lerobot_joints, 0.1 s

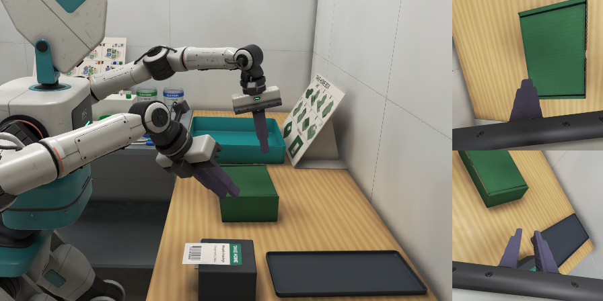R joints 129 76 -113 121 -88 57 -11, 508 -264 157, 61 32 -73, 73 -59 35, 24. L joints 115 -2 -111 39 -66 86 -52, 635 37 155, 22 0 -98, -98 0 -22, 0. Torso joints 237. Camera 431 -1148 564, 7 94 -33, 100 -7 3
{"right_j1.pos": 129.3, "right_j2.pos": 76.5, "right_j3.pos": -112.5, "right_j4.pos": 121.0, "right_j5.pos": -87.6, "right_j6.pos": 57.4, "right_j7.pos": -11.3, "right_grip.pos": 19, "left_j1.pos": 114.6, "left_j2.pos": -2.4, "left_j3.pos": -110.9, "left_j4.pos": 38.8, "left_j5.pos": -65.7, "left_j6.pos": 86.1, "left_j7.pos": -51.8, "left_grip.pos": 0, "t1.pos": 237.1}

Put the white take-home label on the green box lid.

{"right_j1.pos": 130.0, "right_j2.pos": 88.9, "right_j3.pos": -110.9, "right_j4.pos": 125.0, "right_j5.pos": -85.7, "right_j6.pos": 60.5, "right_j7.pos": -30.5, "right_grip.pos": 19, "left_j1.pos": 114.5, "left_j2.pos": -2.7, "left_j3.pos": -111.0, "left_j4.pos": 38.1, "left_j5.pos": -66.0, "left_j6.pos": 86.0, "left_j7.pos": -52.1, "left_grip.pos": 0, "t1.pos": 237.1}
